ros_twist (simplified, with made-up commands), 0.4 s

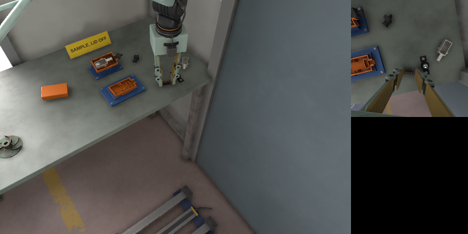R 870 352 30, 0 0 -100, 93 -37 0, 42. Camera 403 -267 835, 38 44 -81, 80 -59 6

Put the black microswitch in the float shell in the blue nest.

twist: {linear: {x: 0.000, y: 0.000, z: 0.000}, angular: {x: 0.00, y: 0.00, z: 0.00}}
gripper: {position: 0.023}
